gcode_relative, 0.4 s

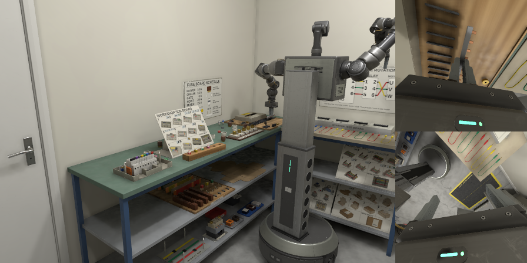R 419 -259 531, 0 0 -100, 90 -44 0, 110. L 472 603 73, 0 0 -100, 13 -99 0, 9. Base. Camera -1872 -966 635, 65 72 -25, 74 -67 -1

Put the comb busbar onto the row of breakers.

T2 G91 G1 X-26.3 Y-18.8 Z64.1 A-0.4 B0.1 C-3.2 S0.0
